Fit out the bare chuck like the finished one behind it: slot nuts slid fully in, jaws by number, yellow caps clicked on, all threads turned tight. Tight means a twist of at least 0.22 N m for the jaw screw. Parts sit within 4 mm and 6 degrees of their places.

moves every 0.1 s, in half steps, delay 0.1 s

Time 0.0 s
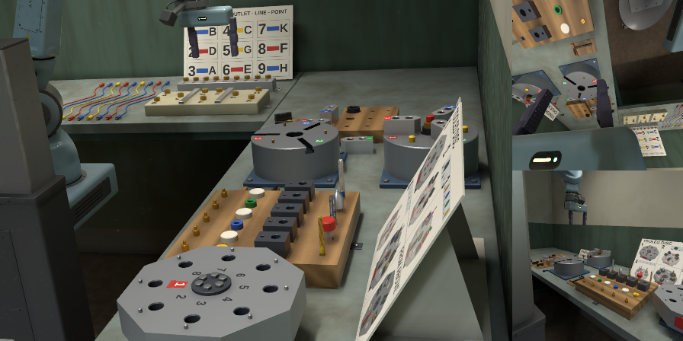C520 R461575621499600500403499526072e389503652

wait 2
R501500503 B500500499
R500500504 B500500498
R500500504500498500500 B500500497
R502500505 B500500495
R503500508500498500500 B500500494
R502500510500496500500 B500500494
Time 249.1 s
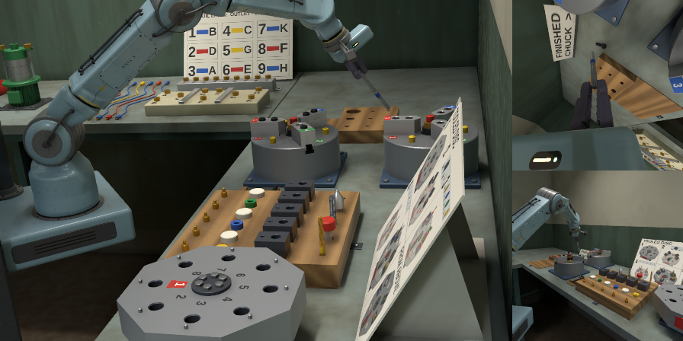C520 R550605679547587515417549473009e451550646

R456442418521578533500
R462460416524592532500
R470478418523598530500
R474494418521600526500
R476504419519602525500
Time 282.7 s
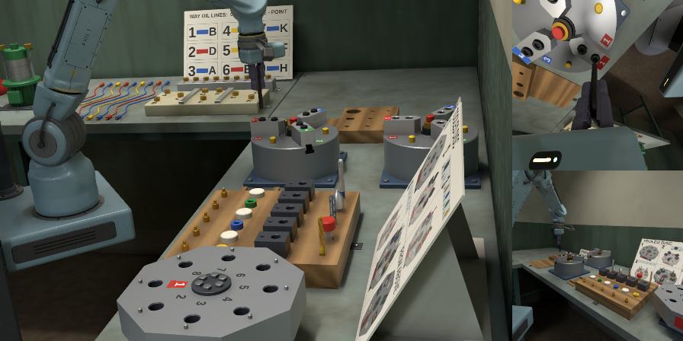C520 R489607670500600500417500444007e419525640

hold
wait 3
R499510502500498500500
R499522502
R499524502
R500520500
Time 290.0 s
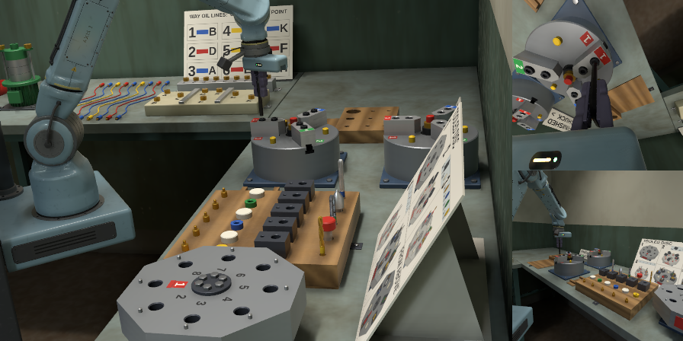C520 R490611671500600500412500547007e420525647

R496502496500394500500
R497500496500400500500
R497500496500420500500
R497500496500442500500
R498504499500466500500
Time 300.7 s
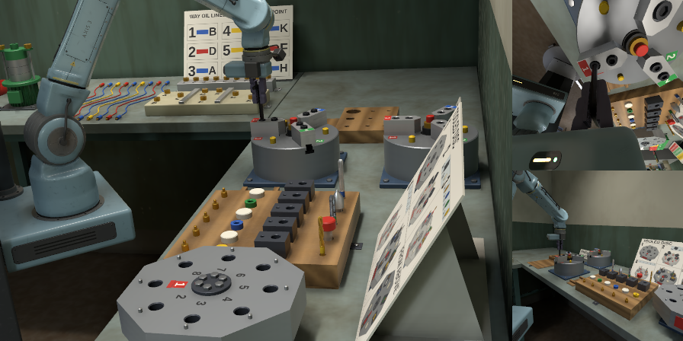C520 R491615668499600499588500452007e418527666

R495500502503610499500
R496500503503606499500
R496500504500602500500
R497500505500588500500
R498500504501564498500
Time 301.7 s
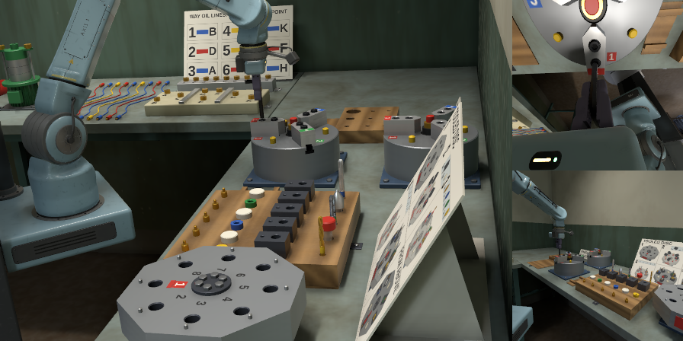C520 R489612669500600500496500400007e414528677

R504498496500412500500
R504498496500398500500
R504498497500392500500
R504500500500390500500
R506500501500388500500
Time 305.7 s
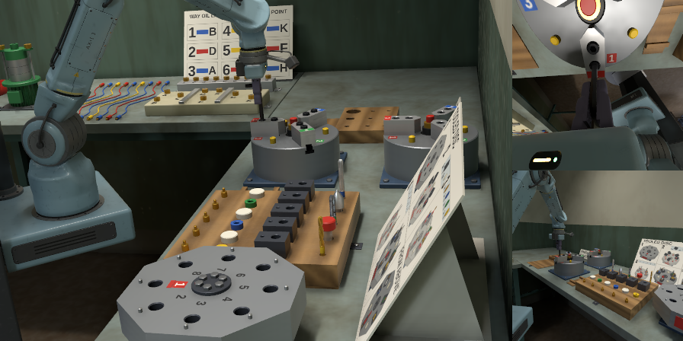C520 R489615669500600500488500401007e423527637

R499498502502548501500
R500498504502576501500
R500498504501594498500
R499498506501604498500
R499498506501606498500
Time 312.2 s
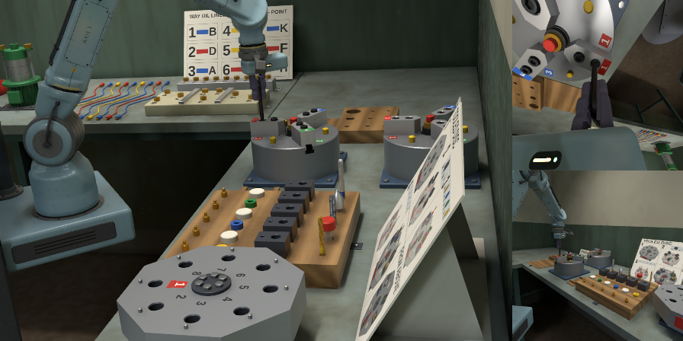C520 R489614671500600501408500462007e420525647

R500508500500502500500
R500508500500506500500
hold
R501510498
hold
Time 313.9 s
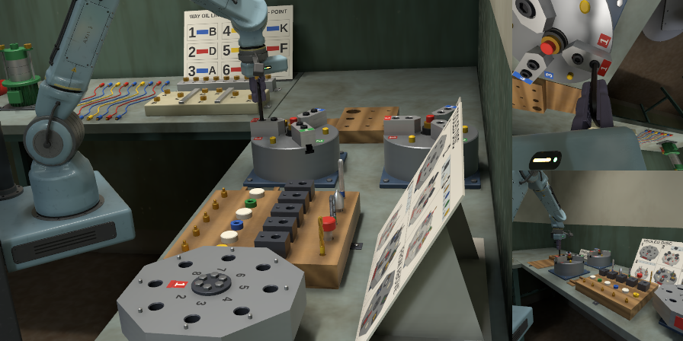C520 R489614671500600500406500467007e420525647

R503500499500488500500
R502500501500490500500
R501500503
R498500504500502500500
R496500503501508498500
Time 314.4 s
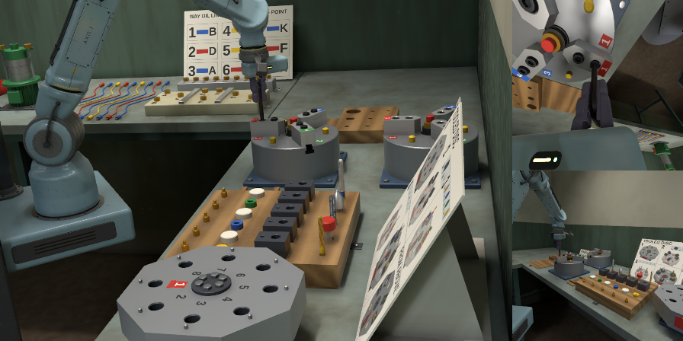C520 R489614671500600500408500461007e420525647

R497500501501510498500
R496500498500508500500
R499502497501500503500
R503504499502494501500
hold
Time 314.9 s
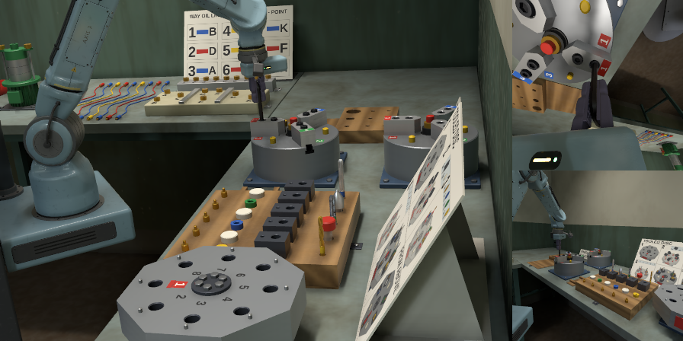C520 R489614671501600501406501466007e420525647

hold
R500500500
hold
R500500500500504500500
R499500502499522502500
R501500503499544502500
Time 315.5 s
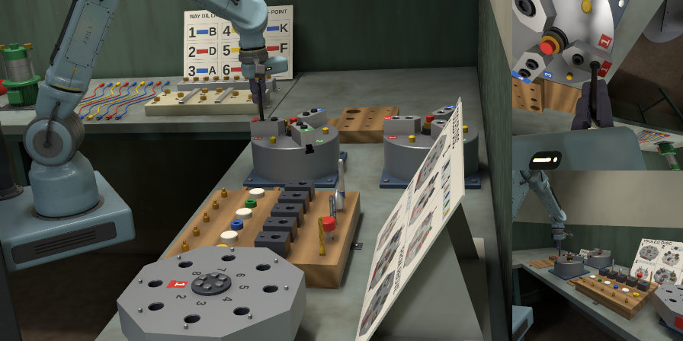C520 R489615671500600501406501466007e420525647

R503500504500572500500
R504500502500596500500
R505500503502606501500
R505500503500606500500
R506500501500608500500
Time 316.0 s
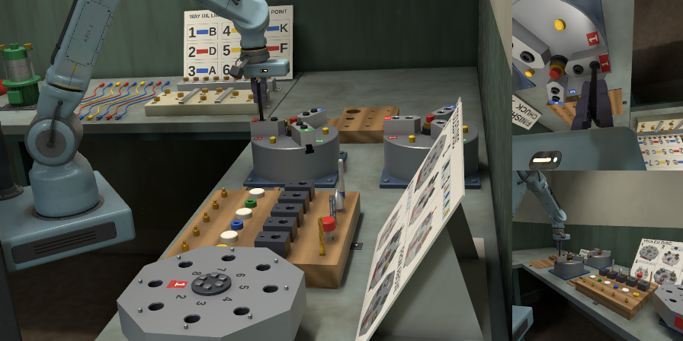C520 R490615671500600501407500536007e420525651

R505500498500606500500
R505500498500606500500
R505500498500608500500
R504500497500598500500
R502500496500582500500
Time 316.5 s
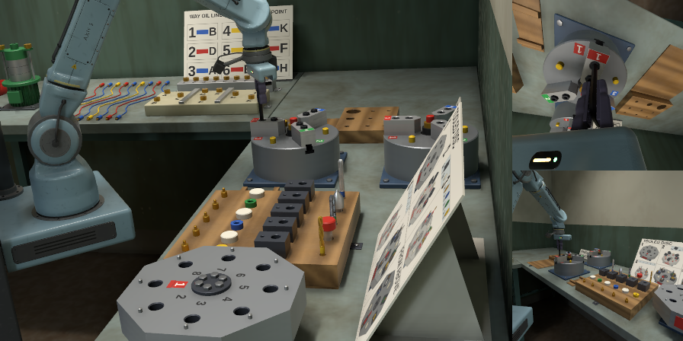C520 R491615671501600500482500598007e419526657

R502502496500566500500
R502500496500552500500
R502500496500546500500
R501500498501546498500
R501502498500538500500
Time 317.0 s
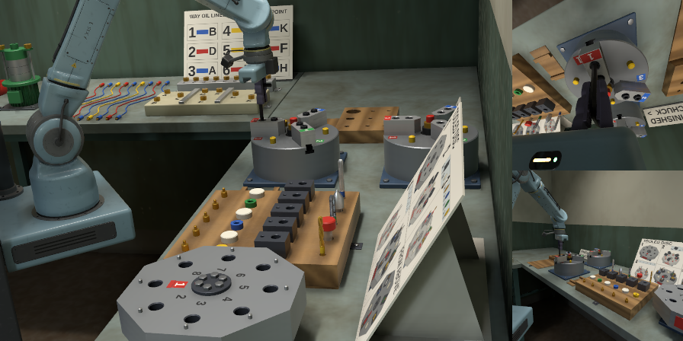C520 R492615670501600499542500591007e419526661

R501502498500528500500
R501500498500524500500
R498500499500522500500
R498500499500522500500
R499500497500522500500
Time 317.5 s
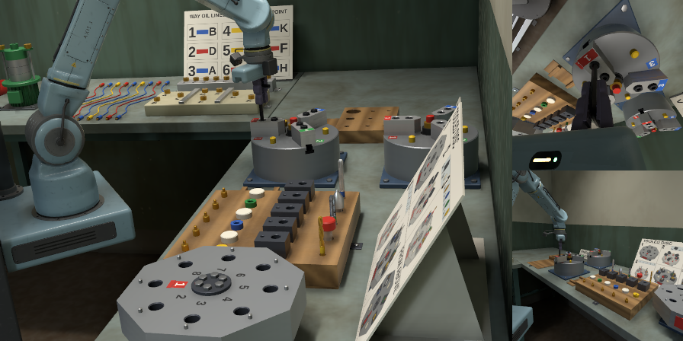C520 R492615670501600499566500575007e419526662

R501500498500522500500
R501500498500524500500
R501500498500522500500
R501500498500522500500
R501500498500524500500
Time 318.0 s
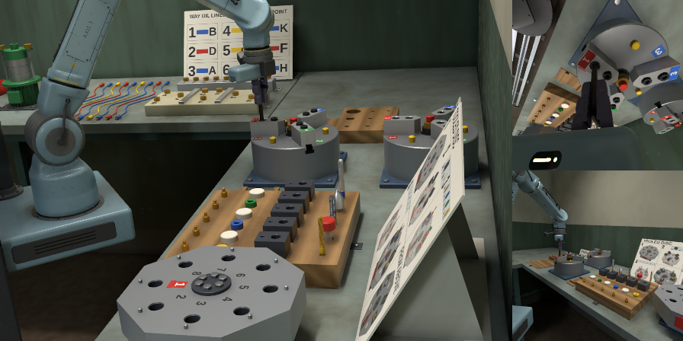C520 R492615669500600499581500559007e419526664

R501500498501524498500
R498500499501522498500
R500500500500522500500
R500500500500520500500
R500500500500500500500
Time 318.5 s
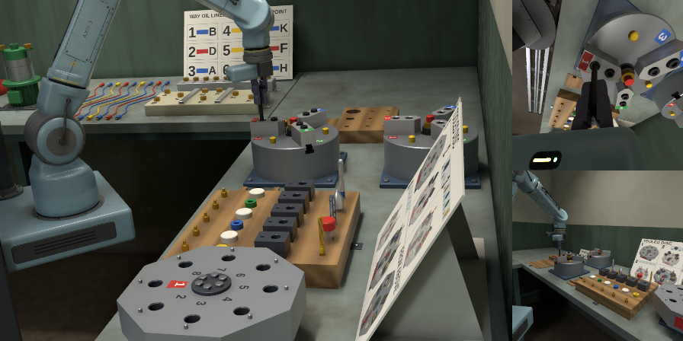C520 R491615669500600499592500539007e418527665

hold
hold
hold
hold
R500500500500502500500
R500500500500512500500
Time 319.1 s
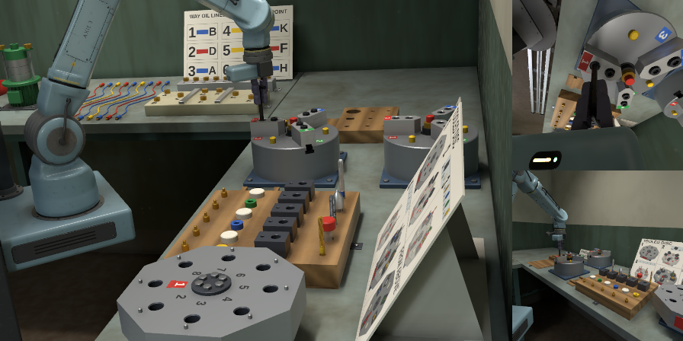C520 R491615669500600499592500540007e418527665

R498500499501522498500
R500500500501516498500
R500500500
R500500500502504501500
hold
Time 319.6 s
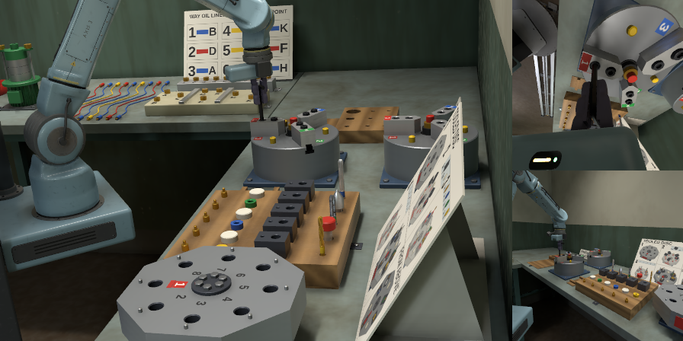C520 R491615669500600499595500531007e418527666

R500500500501504498500
hold
hold
R500500500502492501500
R502498501500482500500
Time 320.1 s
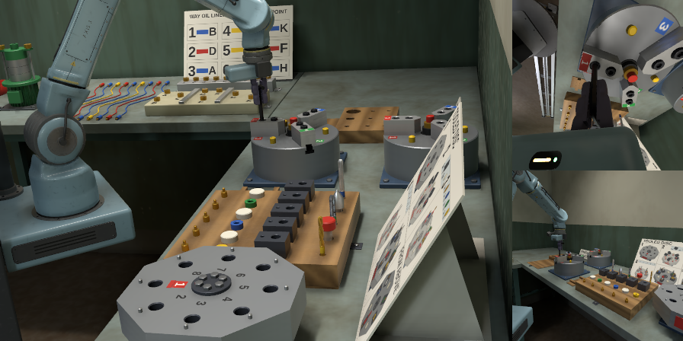C520 R491615669501600499595500531007e418527666

R502490501500486500500
R500482500500490500500
R502476501501476498500
R503472504500454500500
R504472502498426499500
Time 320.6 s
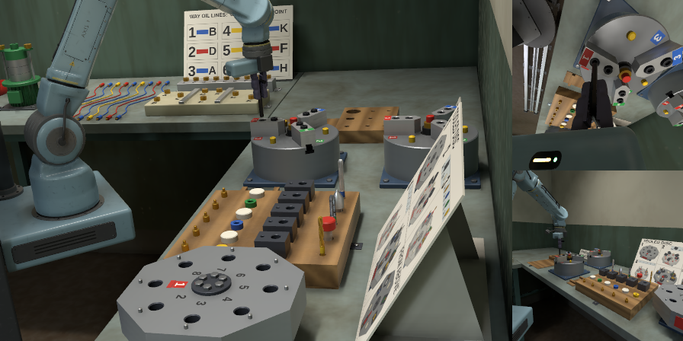C520 R492611669501600500587499550007e417526664

R505476503498404499500
R504482504500396500500
R506492505500394500500
R505498503498394499500
R504500500498396499500
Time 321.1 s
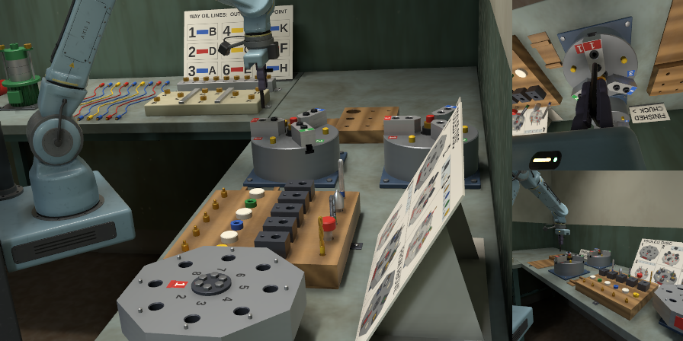C520 R493606670501600500503500600007e418525658

R504500502500398500500
R504500500500398500500
R504500500500398500500
R504500497500396500500
R504500497500398500500
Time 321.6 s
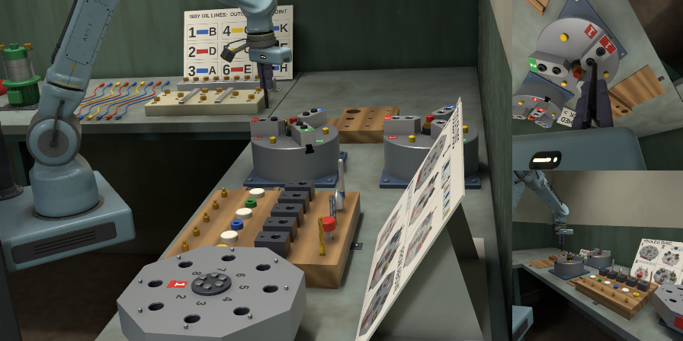C520 R494606670500600501425499566007e420525654

R504500497499400497500
R504500496499396497500
R503498495500398500500
R504500493499398502500
R504500493500398500500
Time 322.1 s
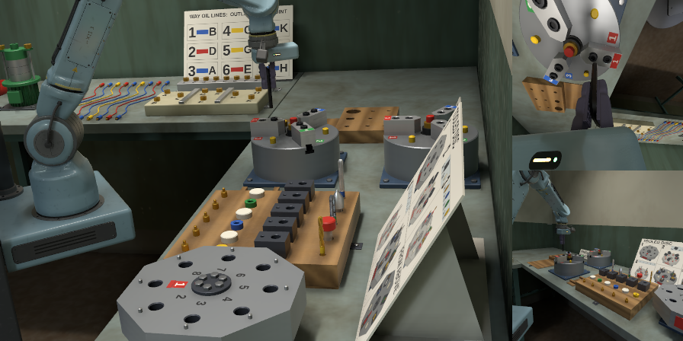C520 R495607669499600501406500466007e422526647

R504500493500398500500
R503500495500414500500
R504500497500436500500
R501500498500464500500
hold
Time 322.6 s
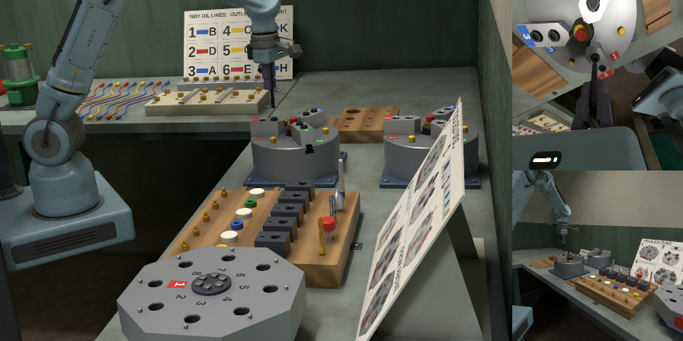C520 R496606668499600500448500415007e424527643

hold
R500500500500500500500
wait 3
R500510500500504500500
R499522502500508500500
R499524502
R500520500
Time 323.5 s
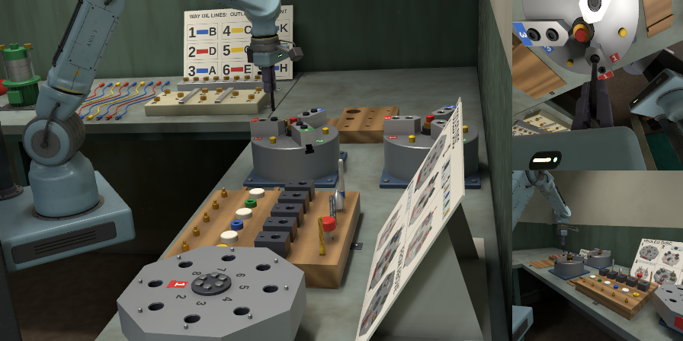C520 R496610668499600500447500415007e425528643

R500516500
R500512500500502500500
R500506500501508498500
R500504500501516498500
R502504501500520500500
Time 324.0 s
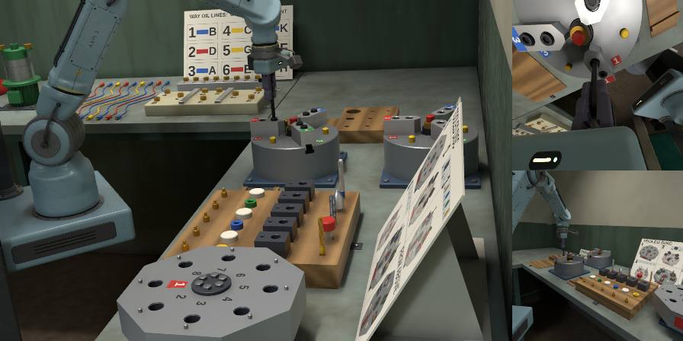C520 R496613668500600501444500417007e425528643

R502504501499520502500
R502506501500506500500
R500504500499490497500
hold
R500500500500496500500
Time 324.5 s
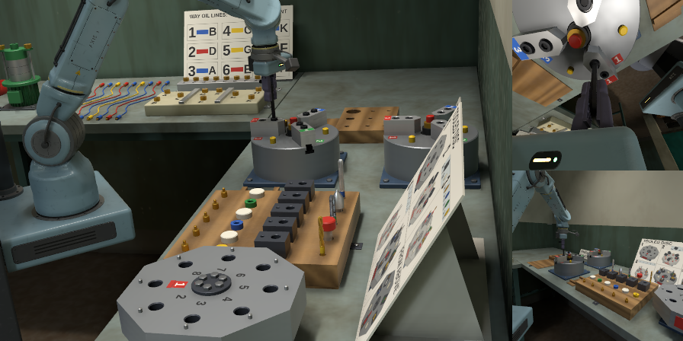C520 R496614668500600500438500422007e426528644

hold
hold
R502500501500522500500
R501500503500546500500
R503500504500572500500
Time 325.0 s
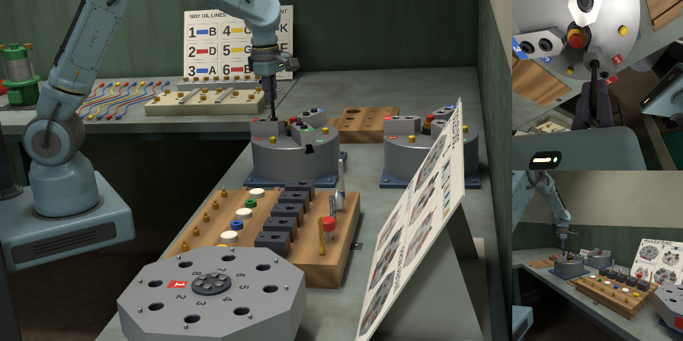C520 R496614668499600500434500425007e426528644

R503500504501592498500
R504500504501602498500
R504500504498606499500
R505500503500608500500
R506500501501608498500
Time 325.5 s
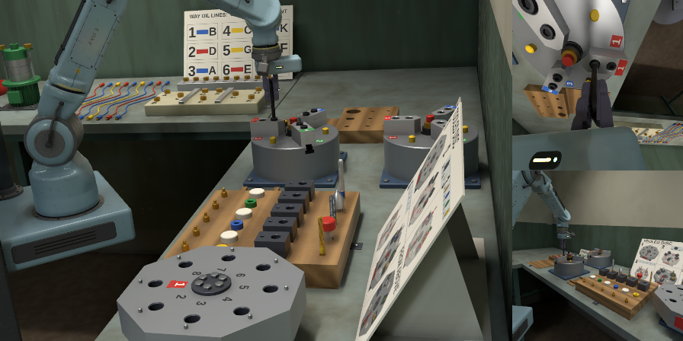C520 R496614669500600501400500500007e425528650

R506500501500608500500
R507500499500610500500
R505500498500608500500
R505500498500612500500
R506500496500610500500
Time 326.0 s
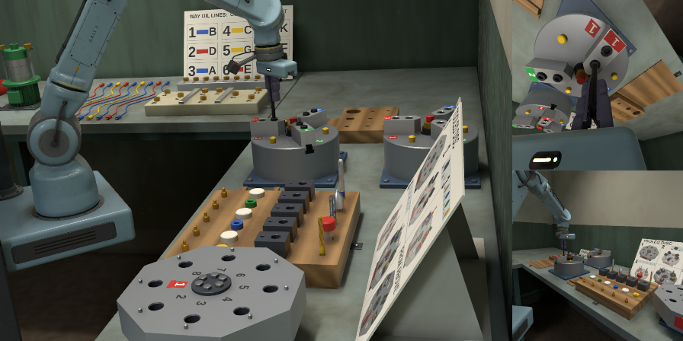C520 R498614669501600501458500591007e424528658

R504500496500610500500
R503500495500610500500
R503502495500610500500
R501502494500612500500
R500502496502610501500
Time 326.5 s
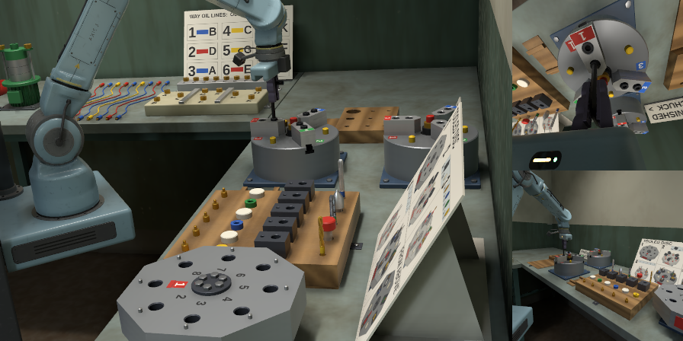C520 R499614668501600500549500587007e424529663

R498502495502608501500
R497502496502612501500
R497502496500610500500
R496502498500610500500
R496500498502610501500
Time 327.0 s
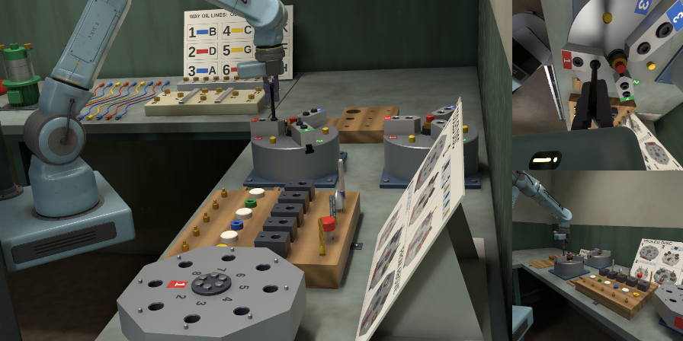C520 R498614667500600499600500502007e423531671

R496500500503608499500
R495500502501608498500
R495500502501612498500e496518549
R496502503502610501500
R497502505500608500500
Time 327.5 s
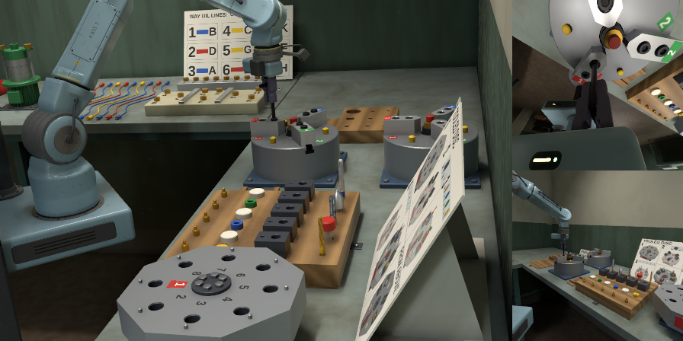C520 R497614666499600499551500414007e422534682

R497502505500608500500
R497500505501602498500
R500500504501582498500
R500500504500560500500e504536545
R501494503500528500500
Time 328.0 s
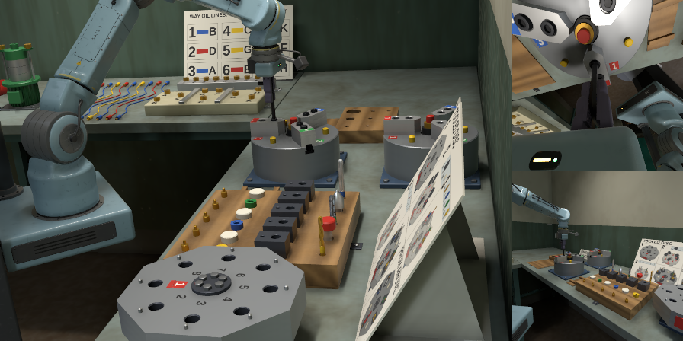C520 R496614667499600500459500409007e422542695

R502486501499502497500
R501484498501474498500
R501490498500454500500
R502494496500430500500
R503498495500406500500
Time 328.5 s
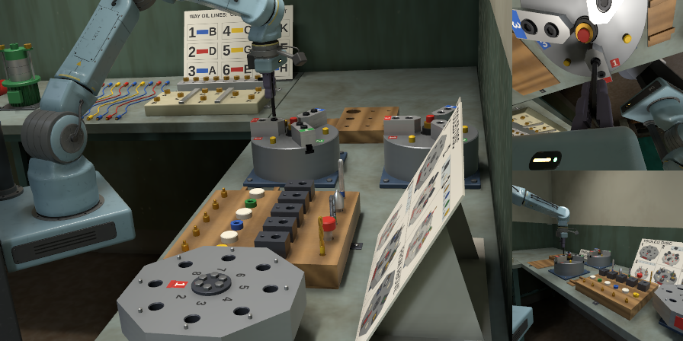C520 R496611668499600500471500404007e421540693

R503500495500396500500
R504500497500392500500
R504498497500388500500
R506498496500388500500
R505498498500392500500
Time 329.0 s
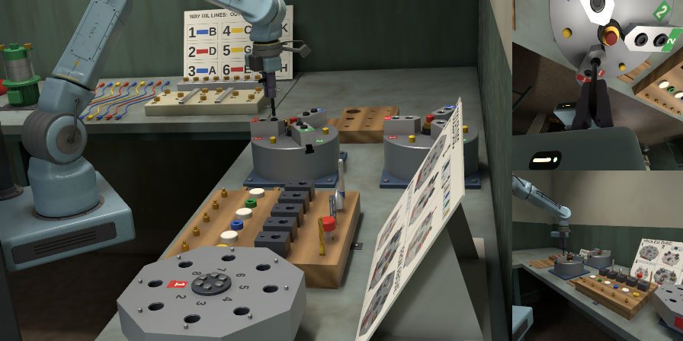C520 R497611667500600500558500419007e421534682

R506498501500388500500
R505500503498388499500
R503500504498390499500
R503500504500388500500
R503498504500390500500
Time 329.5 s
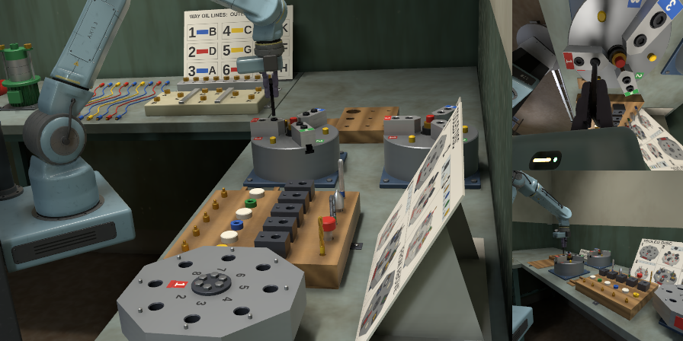C520 R498611667500600499599500510007e422530671

R502500505500390500500
R499500506498390499500
R500500504498390499500
R498498504500388500500
R498500504500390500500
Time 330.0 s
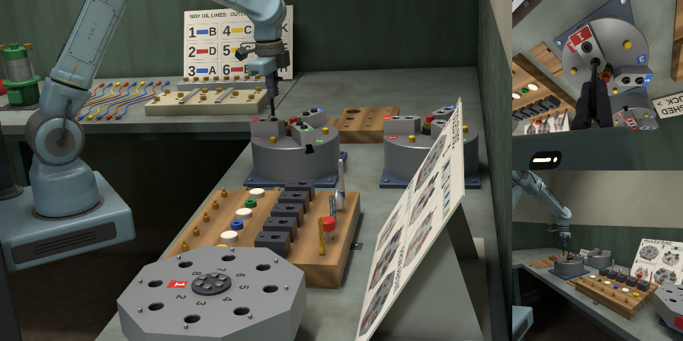C520 R499611668501600500530500595007e423528662

R496500504498388499500
R496500504498392499500
R496498503500394500500
R495498502500392500500
R494500499500394500500
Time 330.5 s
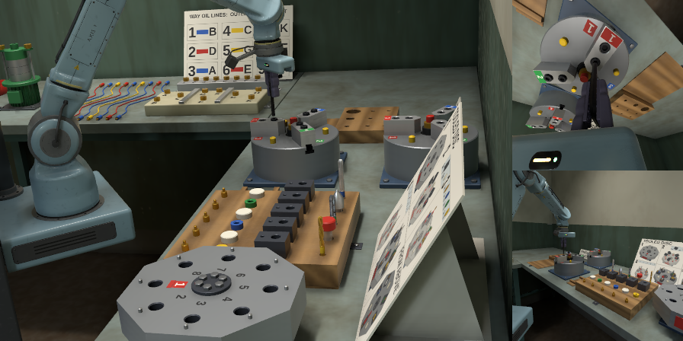C520 R498611669500600500441500581007e423528657

R494500499500396500500
R496500498500394500500
R496500498498394499500
R496500496500394500500
R496500496500394500500
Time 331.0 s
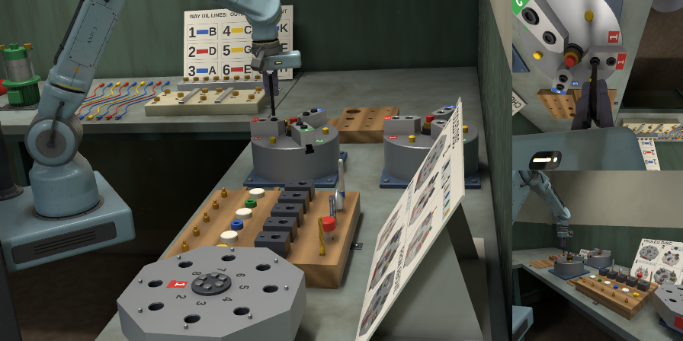C520 R496611669500600500400500494007e424527650

R498500495500396500500
R500500496500408500500
R500500496500430500500
R499502497500452500500
R500506500500474500500
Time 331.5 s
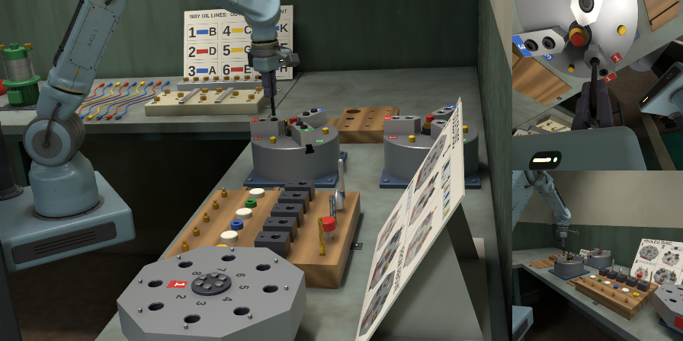C520 R496611668500600500442500418007e424528645

R500510500500490500500
R500510500500498500500
R500508500
R500508500500504500500
R500506500500506500500
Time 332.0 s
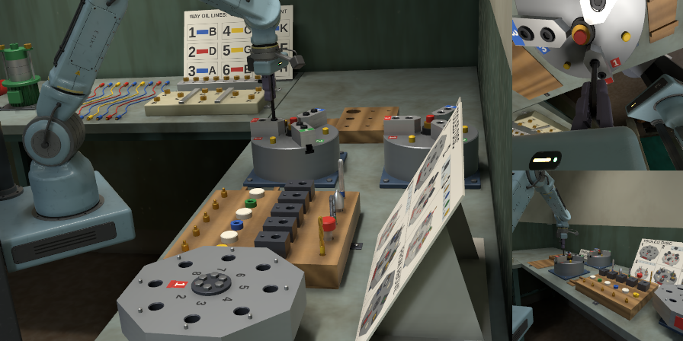C520 R496613668500600500453500412007e425528644

hold
hold
R502502501500522500500
R501502503500548500500
R501500503500576500500
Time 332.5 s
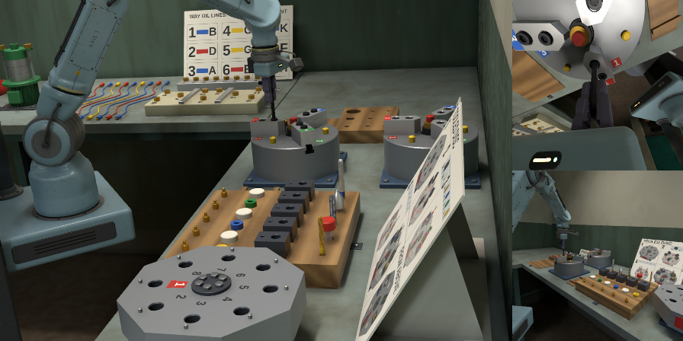C520 R496614668499600501440500420007e426528645

R502500505500596500500
R504500504500608500500
R504500504498608499500
R505500503498606499500
R505500503500610500500
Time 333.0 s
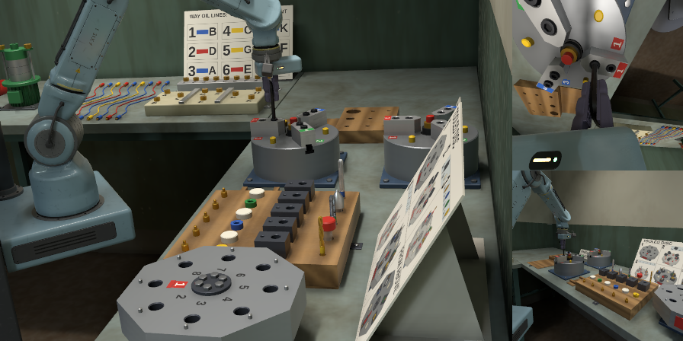C520 R496614669499600501401499490007e425528650

R506500501501608498500
R506500501498610499500
R505500498498608499500
R505500498500608500500
R504500496500606500500
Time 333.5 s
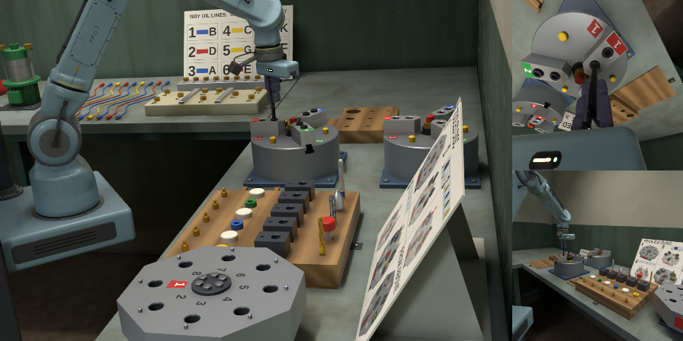C520 R498614669501600500450500587007e424529658

R504500496500608500500
R504500496500610500500
R503500495500612500500
R501500494500612500500
R501502494502614501500
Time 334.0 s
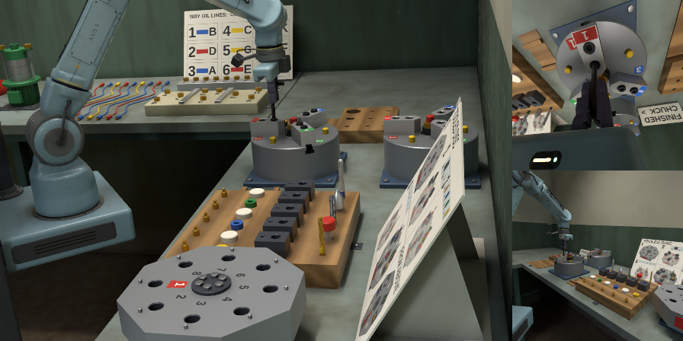C520 R499614668501600499541500591007e424529664

R498502495502616501500
R498502495500612500500
R497502496500614500500
R497502496502614501500
R496502498502616501500
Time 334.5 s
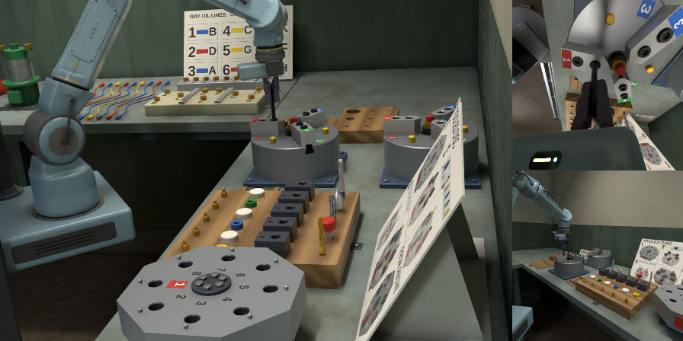C520 R498614667500600499600500507007e423531672

R496502500500616500500
R495500502500616500500
R495502502501614498500
R496502504501614498500
R497500505501612498500e499530555
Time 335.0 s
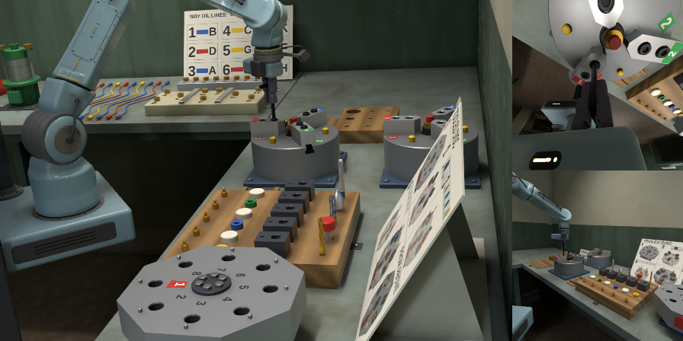C520 R497614666499600499551500414007e422535683

R497500505500612500500
R499502506501612498500
R500502504501598498500e505542556
R500502504500572500500e509550558
R501496503498542499500e509544545
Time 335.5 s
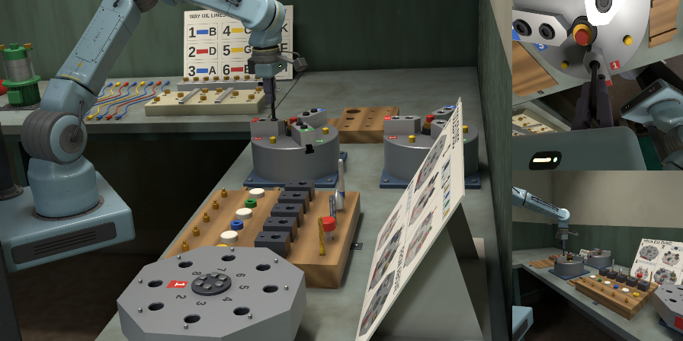C520 R496614668499600501453500412007e423545698

R502488501499512497500e502522523
R502484501501484498500e498498499
R503488499500462500500
R500494496500440500500
R501498494500416500500
